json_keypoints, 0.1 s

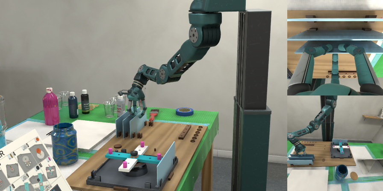R 406 -409 112, 0 0 -100, -71 -71 0, 21, tips 0 -18 152, 16 9 152, -16 10 153. Base. Camera 232 1608 753, 6 -97 -25, -100 -6 -3
{"arm": {"points": [406.1, -409.2, 232.4, 420.3, -394.4, 112.4, 391.2, -423.3, 112.4], "thumb": [0.0, -18.4, 152.1], "index": [16.4, 9.4, 152.4], "middle": [-16.5, 9.5, 152.7]}, "base": [0.0, 0.0, 0.000]}

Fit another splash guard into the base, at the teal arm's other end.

{"arm": {"points": [405.1, -408.7, 228.4, 419.6, -394.2, 108.4, 390.4, -423.2, 108.4], "thumb": [0.0, -18.5, 152.1], "index": [16.2, 8.8, 151.7], "middle": [-16.4, 9.5, 152.8]}}
